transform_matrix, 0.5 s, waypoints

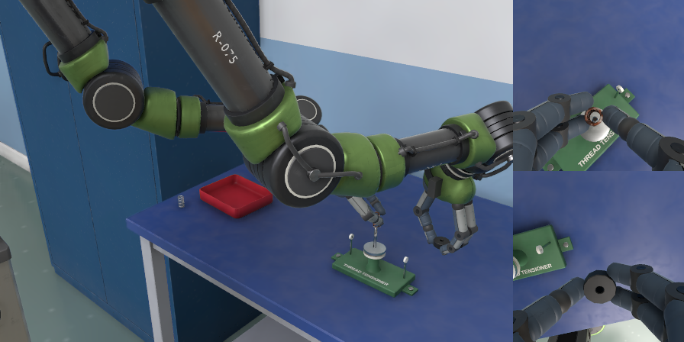R 589 -296 148, 0 0 -100, -6 -100 0, 17, tips 0 -18 145, 12 16 146, -12 16 146. L 587 -153 138, 49 -42 -77, -65 -76 0, 8, tips 0 11 145, 12 -13 146, -12 -15 147. Base. Camera -198 -751 708, 57 69 -44, 76 -65 -3
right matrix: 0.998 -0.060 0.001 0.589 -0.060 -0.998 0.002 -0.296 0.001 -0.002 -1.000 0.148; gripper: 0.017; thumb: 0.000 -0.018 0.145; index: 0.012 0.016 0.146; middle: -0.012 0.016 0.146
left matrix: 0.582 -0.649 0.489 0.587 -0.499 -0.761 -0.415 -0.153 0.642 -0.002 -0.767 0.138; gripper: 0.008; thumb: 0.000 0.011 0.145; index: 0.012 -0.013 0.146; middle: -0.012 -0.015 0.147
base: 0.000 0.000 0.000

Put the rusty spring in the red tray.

right matrix: 0.998 -0.061 0.001 0.589 -0.061 -0.998 0.002 -0.296 0.001 -0.002 -1.000 0.148; gripper: 0.002; thumb: 0.000 -0.007 0.141; index: 0.012 0.008 0.143; middle: -0.012 0.008 0.143
left matrix: 0.641 -0.573 0.511 0.586 -0.439 -0.819 -0.369 -0.106 0.630 0.012 -0.777 0.157; gripper: 0.000; thumb: 0.000 0.008 0.144; index: 0.012 -0.011 0.145; middle: -0.012 -0.010 0.145
